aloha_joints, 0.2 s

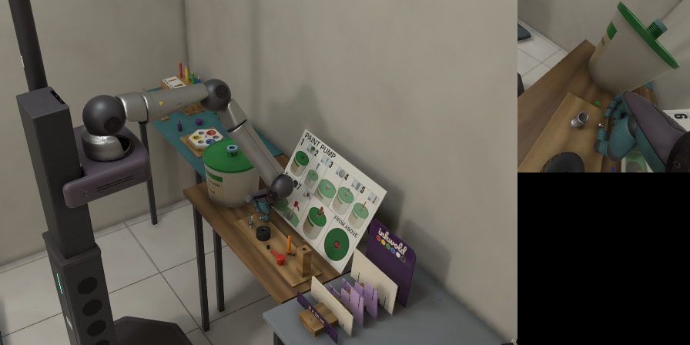R joints 0 97 -37 65 -85 -73 25, 529 -73 17, 0 2 -100, 16 99 2, 12, tips 17 28 107, 18 66 108, 6 44 74, -10 40 66, -21 39 60. Torso joints 870. Base. Camera -455 -1517 1439, 46 68 -58, 83 -56 0
[-0.003, 1.695, -0.653, 1.138, -1.485, -1.266, 0.444, 0.12, 0.017, 0.028, 0.107, 0.018, 0.066, 0.108, 0.006, 0.044, 0.074, -0.010, 0.040, 0.066, -0.021, 0.039, 0.060, 0.870, 0.000, 0.000, 0.000]

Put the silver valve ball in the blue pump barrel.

[0.006, 1.724, -0.647, 1.106, -1.480, -1.254, 0.448, 0.12, 0.017, 0.028, 0.107, 0.018, 0.066, 0.108, 0.006, 0.044, 0.075, -0.010, 0.040, 0.066, -0.021, 0.039, 0.059, 0.870, 0.000, 0.000, 0.000]
